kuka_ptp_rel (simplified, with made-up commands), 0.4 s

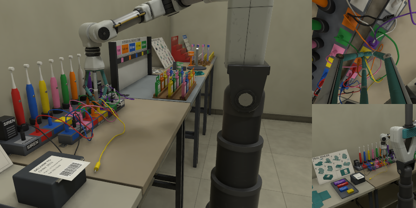R joints 85 46 -107 102 81 -71 -121, 574 -230 74, 0 0 -100, -100 1 0, 1, tips 0 -5 200, 5 1 197, -9 5 199. Torso joints 432. Base. Camera 46 644 391, 28 -91 -31, -96 -29 -1

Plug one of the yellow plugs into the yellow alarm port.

PTP_REL {A1 0.57, A2 0.35, A3 0.31, A4 0.57, A5 0.35, A6 -0.63, A7 0.04}
GRIP(8.6)
SET_thumb({thumb_x 0.0, thumb_y -21.3, thumb_z 4.4})
SET_index({index_x 20.4, index_y 10.6, index_z 6.0})
SET_middle({middle_x -15.5, middle_y 9.4, middle_z 4.9})
